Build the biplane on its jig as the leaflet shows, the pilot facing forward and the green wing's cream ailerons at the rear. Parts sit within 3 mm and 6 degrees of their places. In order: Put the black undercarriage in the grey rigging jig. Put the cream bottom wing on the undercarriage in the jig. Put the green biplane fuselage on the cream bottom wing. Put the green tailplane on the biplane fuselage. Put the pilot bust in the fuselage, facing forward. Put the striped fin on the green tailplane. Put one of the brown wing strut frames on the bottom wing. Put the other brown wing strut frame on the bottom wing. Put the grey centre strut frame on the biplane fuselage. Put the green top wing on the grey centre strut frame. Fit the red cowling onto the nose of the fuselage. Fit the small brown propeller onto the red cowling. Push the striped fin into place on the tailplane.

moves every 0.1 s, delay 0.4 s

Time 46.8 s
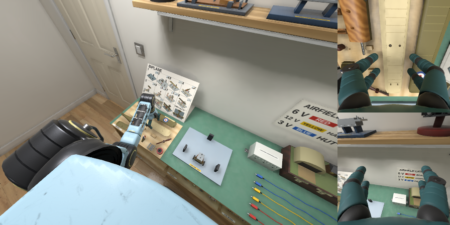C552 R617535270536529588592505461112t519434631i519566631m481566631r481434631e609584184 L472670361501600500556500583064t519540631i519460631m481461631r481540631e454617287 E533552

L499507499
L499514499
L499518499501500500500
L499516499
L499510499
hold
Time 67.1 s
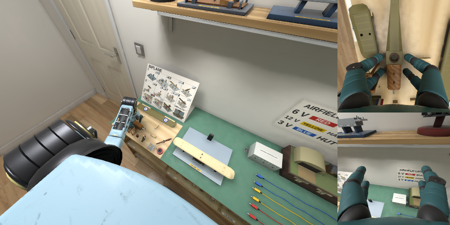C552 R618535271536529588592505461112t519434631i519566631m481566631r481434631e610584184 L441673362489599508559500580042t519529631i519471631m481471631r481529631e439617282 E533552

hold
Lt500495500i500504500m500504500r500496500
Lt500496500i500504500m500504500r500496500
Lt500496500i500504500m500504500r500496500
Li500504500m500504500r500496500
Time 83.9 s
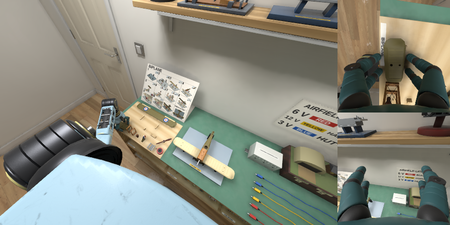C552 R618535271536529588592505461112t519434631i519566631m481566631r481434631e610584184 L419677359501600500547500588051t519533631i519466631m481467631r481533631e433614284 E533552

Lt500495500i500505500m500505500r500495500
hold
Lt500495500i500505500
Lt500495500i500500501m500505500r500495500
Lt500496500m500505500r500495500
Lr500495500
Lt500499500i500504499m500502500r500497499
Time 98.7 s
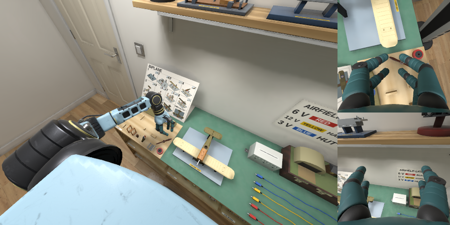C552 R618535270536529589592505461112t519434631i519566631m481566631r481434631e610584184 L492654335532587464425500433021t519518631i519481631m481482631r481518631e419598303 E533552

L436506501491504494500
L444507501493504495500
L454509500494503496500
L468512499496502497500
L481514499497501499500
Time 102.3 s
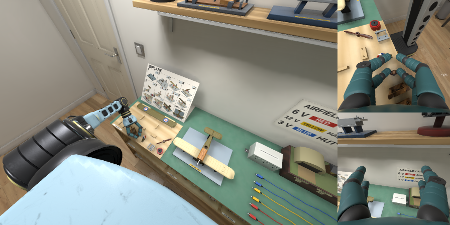C552 R618535271536529588592505461112t519434631i519566631m481566631r481434631e610584184 L450669336540570441418500443006t519511631i519488631m481487631r481513631e414595302 E533552

hold
hold
hold
Lt500503501i500497502m500501501r500499501
Lr500498501
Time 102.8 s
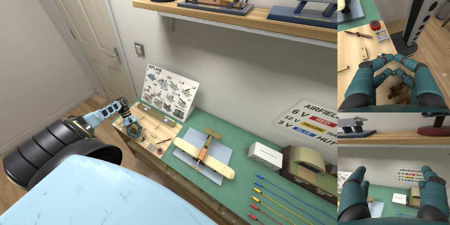C552 R618535271536529588592505461112t519434631i519566631m481566631r481434631e610584184 L450669336540570441418500443000t519507630i519493630m481489631r481511631e414595302 E533552

Lm500502501
L500500499
L500498499i500499500r500497499
L500496499m500503499
L499493499
L499491499r500496498
L499491499m500504498
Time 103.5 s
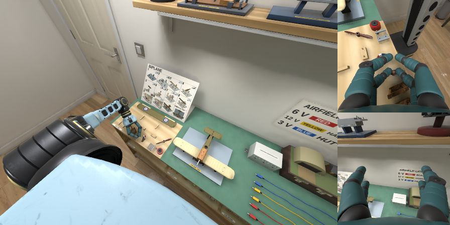C552 R618535271536529588592505461112t519434631i519566631m481566631r481434631e610584184 L450669336540571441418500443003t519510631i519490631m481489632r481512632e414595302 E533552

L500493498
L500495499
Lm500504498r500495499
Lr500495498
Lm500505498
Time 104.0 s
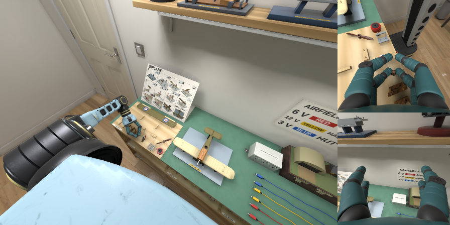C552 R618535271536529588592505461112t519434631i519566631m481566631r481434631e610584184 L450666336540571441418500443004t519510631i519490631m481489632r481511632e412594301 E533552

Lr500495498
Lr500495498
hold
Lm500506498
Lr500494498e498495503
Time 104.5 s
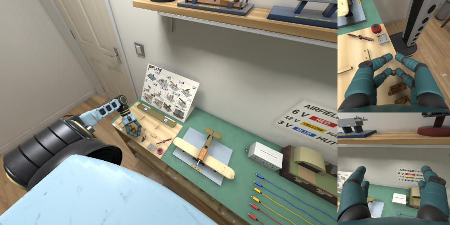C552 R618535271536529588592505461112t519434631i519566631m481566631r481434631e610584184 L450665336540570441418500443004t519510631i519490631m481489631r481511631e412593301 E533552

Le496491506
L500497499
L501489498m500507497e490487503
L504479497500499500500
L514469495
L526465493r500493497
L542467490500499499500
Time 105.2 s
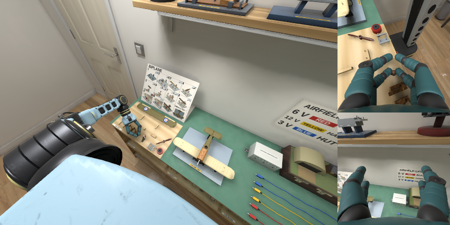C552 R618535271536529588592505461112t519434631i519566631m481566631r481434631e610584184 L450664336540571441417500443004t519510631i519490631m481489631r481511631e410590303 E533552

L554472487500496499500
L561479485499491499500m500507497
L563485484499485499500
L561489485500480498500m500508497
L557491486500477498500r500493497
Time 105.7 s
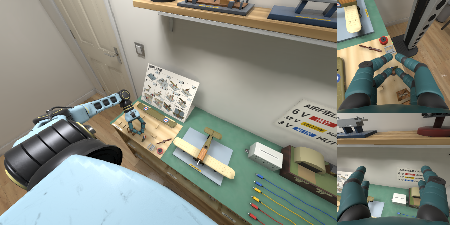C552 R618535271536529588592505461112t519434631i519566631m481566631r481434631e610584184 L463651333541571443419500442004t519510631i519490631m481489631r481511631e406585302 E533552

L552492487500476498500
L548493487500476499500
L545493488500476499500r500492497
L544494488500475499500
L542494489501475499500
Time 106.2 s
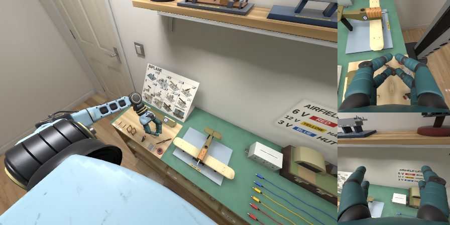C552 R618535271536529588592505461112t519434631i519566631m481566631r481434631e610584184 L488647328555571455437500422004t519510631i519490631m481489631r481511631e406589299 E533552

L541494489501475499500m500508497
L540493489501476498500
L539493490501476498500m500509497
L538494490501476498500
L537494490500476499500
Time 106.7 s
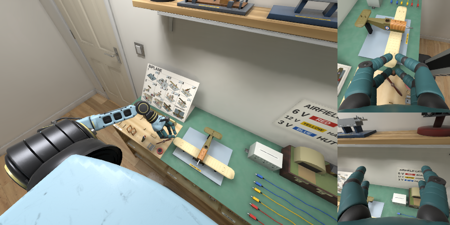C552 R618535271536529588592505461112t519434631i519566631m481566631r481434631e610584184 L508644323567571478468500405004t519510631i519490631m481489631r481511631e407593295 E533552

L535494490500475499500r500491497
L534494491501475499500
L532495492501475499500
L531495492501476500500
L530495492501475500500
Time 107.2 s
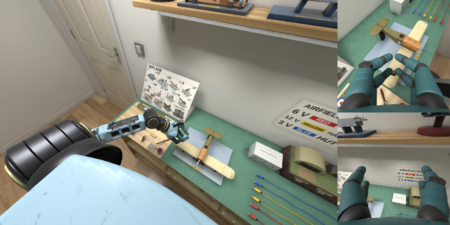C552 R618535271536529588592505461112t519434631i519566631m481566631r481434631e610584184 L524642319571570502502500400004t519510631i519490631m481490631r481511631e414603289 E533552

L529495492501475500500r500491496
L529495492501475500500
L529495492501476500500
L528496492501477500500r500491496
L527497493501478500500m500510496
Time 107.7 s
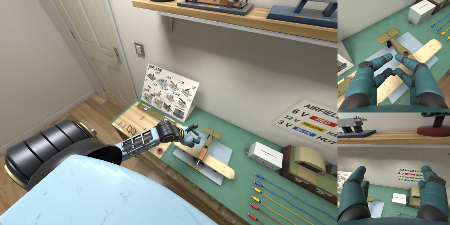C552 R618535271536529588592505461112t519434631i519566631m481566631r481434631e610583184 L537641317566570527537501407004t519510631i519490631m481490631r481511631e431616273 E533552

L524499493500480500500
L521501494500483500500
L515506496501487500500
L510509497501491500500
L504510498
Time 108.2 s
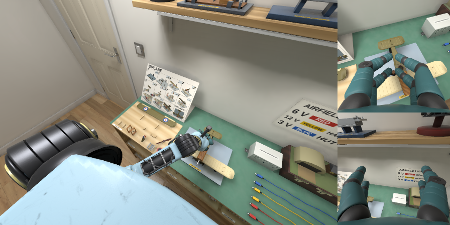C552 R618535271536529588592505461112t519434631i519566631m481566631r481434631e609584184 L549639314554570547565501424004t519510631i519490631m481490631r481510631e451619259 E533552

L501509499r500490496
L499507499
L498505500
L498504500m500510495
L499503500
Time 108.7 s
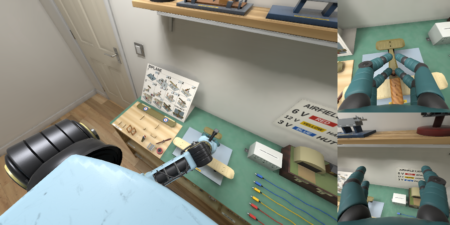C552 R617535271536529588592505461112t519434631i519566631m481566631r481434631e609583184 L553643313547570554574502433004t519510631i519490631m481490631r481510631e458618254 E533552

hold
Lm500510496
hold
hold
Lm500511496
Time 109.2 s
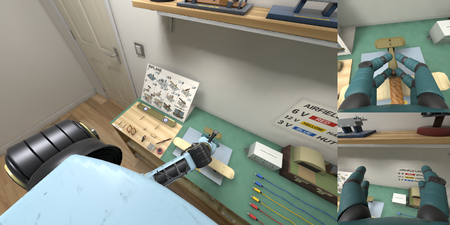C552 R617535271536529588592505461112t519434631i519566631m481566631r481434631e609584184 L553645313547570554574502433004t519510631i519490631m481490631r481510631e458618254 E533552

hold
L498500500
L497500500
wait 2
Lm500511495r500490495
hold
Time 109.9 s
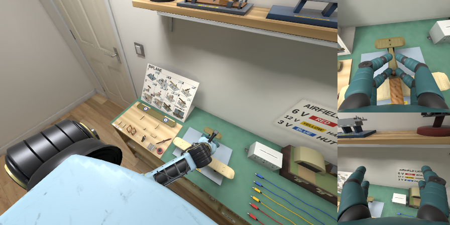C552 R617535271536529588592505461112t519434631i519566631m481566631r481434631e609584184 L553645313547570554574502433004t519510631i519490631m481490631r481510631e458618254 E533552

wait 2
L500500500500499498500r500489496
Le499500502
L500501500501499498500
L499502500
L499503500
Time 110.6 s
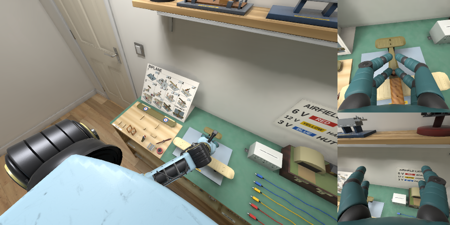C552 R617535271536529588592505461112t519434631i519566631m481566631r481434631e609584184 L553645313547570554574502433004t519510631i519490631m481490631r481511631e457618254 E533552

L499503500
L498504500
L498505500r500488495
L498506499
L499505499
